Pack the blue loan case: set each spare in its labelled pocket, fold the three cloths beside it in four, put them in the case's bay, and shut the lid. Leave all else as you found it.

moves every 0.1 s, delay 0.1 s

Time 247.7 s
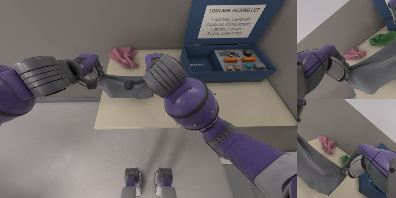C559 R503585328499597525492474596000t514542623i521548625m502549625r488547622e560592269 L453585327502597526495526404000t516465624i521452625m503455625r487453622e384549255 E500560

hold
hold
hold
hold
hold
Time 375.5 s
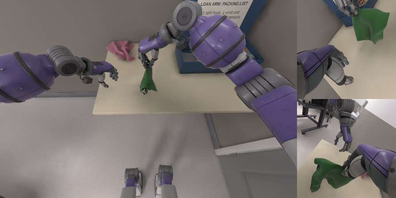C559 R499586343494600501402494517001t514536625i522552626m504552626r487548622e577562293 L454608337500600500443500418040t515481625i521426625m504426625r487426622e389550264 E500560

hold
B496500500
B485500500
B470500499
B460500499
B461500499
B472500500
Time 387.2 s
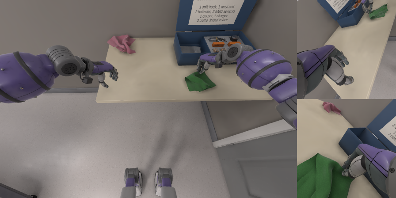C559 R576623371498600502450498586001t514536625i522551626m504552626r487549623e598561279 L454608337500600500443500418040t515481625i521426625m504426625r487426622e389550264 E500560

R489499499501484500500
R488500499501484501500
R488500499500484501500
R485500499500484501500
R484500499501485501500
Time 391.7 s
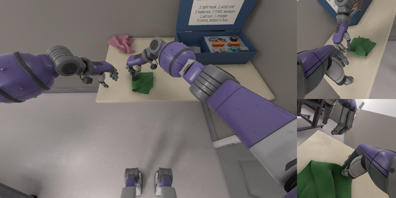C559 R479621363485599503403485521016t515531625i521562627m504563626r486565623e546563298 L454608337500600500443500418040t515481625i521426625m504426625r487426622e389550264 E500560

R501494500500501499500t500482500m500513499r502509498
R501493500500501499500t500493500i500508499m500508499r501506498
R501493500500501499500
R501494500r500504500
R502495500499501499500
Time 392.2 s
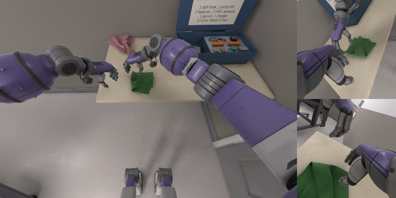C559 R479618363487599503403486522050t515514625i521580625m504579626r488580621e549562298 L454608337500600500443500418040t515481625i521426625m504426625r487426622e389550265 E500560

R502494500
R502494500500501499500
hold
hold
hold
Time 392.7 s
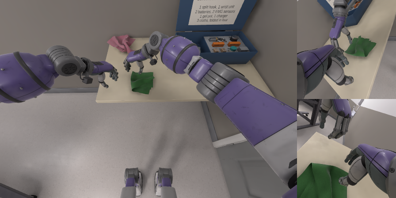C559 R480616363488599503404488523050t515514625i521580625m504579626r488580622e550562298 L454608337500600500443500418040t515481625i521426625m504426625r487426622e389550265 E500560

R502498499499503500500
R505495498499506499500
R509493497500509498500
R510493497499511498500
R512493496499513498500
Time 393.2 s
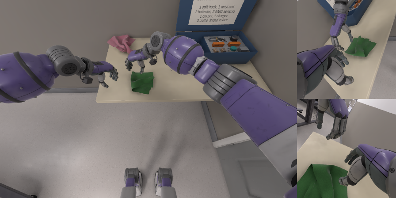C559 R484613362491600503407490535050t515514625i521580625m504579626r488580622e558562298 L454608337500600500443500418040t515481625i521426625m504426625r487426622e389550265 E500560

R513493497499514499500e524498498
R514495496499515498500
R513496497499515498500
R513497497498515498500
R513499497498514498500
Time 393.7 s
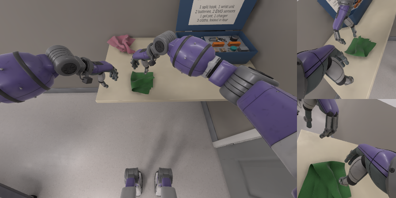C559 R491610360495600503420494559050t515514625i521580625m504579626r488580622e568562296 L454608337500600500443500418040t515481625i521426625m504426625r487426622e388550264 E500560

R514501497498515499500
R514503497499515499500
R514503498499515498500
R513504498498514498500
R513505498498514499500
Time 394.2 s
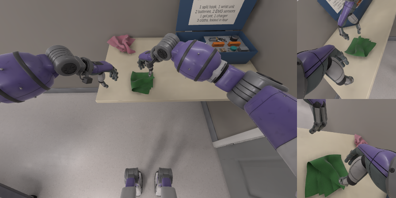C559 R498612359499600501438498579050t515514625i521580625m504579626r488580622e573564293 L454608337500600500443500418040t515481625i521426625m504426625r487426622e388550264 E500560

R512506498499513499500
R510506499499510499500
R507504499499507499500
hold
R501501500500501500500
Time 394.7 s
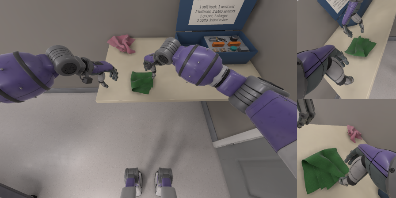C559 R503614358500600500452500588050t515514625i521580625m504579626r488580622e575566291 L454608337500600500443500418040t515481625i521426625m504426625r487426622e388550264 E500560

hold
hold
R500503500t500504500i500497500m500497500r500497500
R500505500t500506500i500495500m500495500r500495500
R499508500500501500500i500495500m500495500r500495500
R499509501t500505500i500495500m500495500r500495500
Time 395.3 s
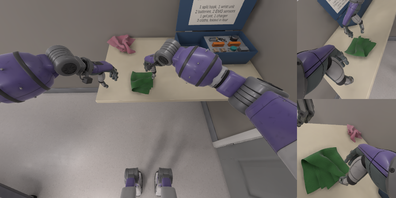C559 R503615358500600500452500588043t515518625i521576625m504576626r488576622e574567291 L454608337500600500443500418040t515481625i521426625m504426625r487426622e388550264 E500560

R499511501500501500500t500504500i500495500m500495500r500495500
R499511501500501500500i500498500m500499500
R499511501t500509498i500495499m500497499
R499511502500501500500t500502500i500499500m500499500
R499511502t500506499i500496500m500497500e497501500
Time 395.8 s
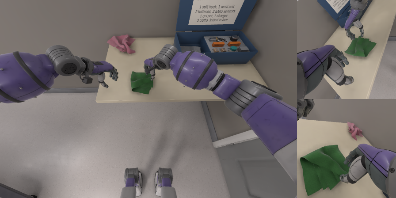C559 R502621359500600500454500589030t515526624i521570625m504571625r488571622e572569290 L454608337500600500443500418040t515481625i521426625m504426625r487426622e388550264 E500560

R499510501500501500500t500497500i500501500m500500501
R500507501t500497500i500501500
R500506500m500501500
R500503500
hold
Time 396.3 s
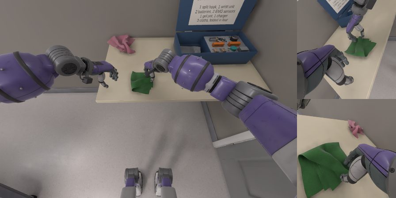C559 R502625359500600500455500589031t515524624i521570625m504570626r488571622e571570290 L454608337500600500443500418040t515481625i521426625m504426625r487426622e389550264 E500560

hold
Rt500502500i500498500m500497499r500497500
Rt500504500i500496500m500495500r500495500
Ri500496500m500495500
Rt500503500i500496500m500496500r500495500
Rt500503500i500496500m500495500r500495500
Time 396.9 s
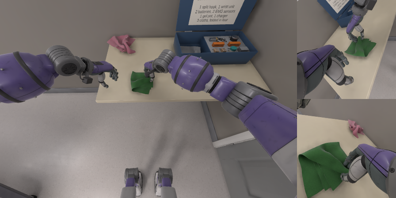C559 R502626359500600500455500589023t515527624i521566625m504565625r488565622e571570290 L454608337500600500443500418040t515481625i521426625m504426625r487426622e389550264 E500560

Rt500503500i500496500m500495500r500495500
Rt500503500i500496500m500495500r500495500
Rt500503500i500495500m500495500r500495500
Rt500503500i500495500m500495500r500495500
Rt500504500i500495500m500495500r500495500
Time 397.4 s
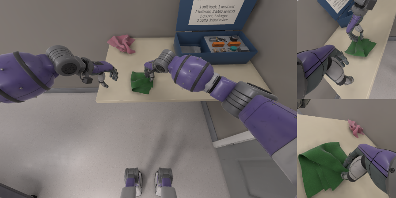C559 R502626359500600500455500589012t515531624i521559625m504557625r488557622e571570290 L454608337500600500443500418040t515481625i521426625m504426625r487426622e389550264 E500560

Rt500504500i500495500m500495500r500495500
Rt500504500i500495500m500495500r500495500
Rt500504500i500495500m500495500r500495500
Rt499504500i500494500m500495500r500495500
Rt499504500i500494499m500495500r500496500
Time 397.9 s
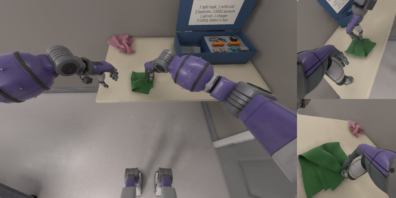C559 R502626359500600500455500589001t516536625i521553626m504551626r488550622e571570290 L454608337500600500443500418040t515481625i521426625m504426625r487426622e389550264 E500560

Rt499506500i500494498
Rt500506500
Rt500510497i499494498m500495497
Rt501517494i498490496m501493496
Rt502522491i498486494m501491495
Ri498487495
Rt502522492
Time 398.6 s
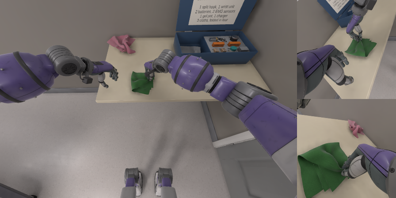C559 R502625359500600500455500589000t515535625i522550625m504549627r488547622e571570290 L454608337500600500443500418040t515481625i521426625m504426625r487426622e389550264 E500560

hold
hold
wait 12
R500498499500501500500
R500494498500502500500
R500491497500503500500
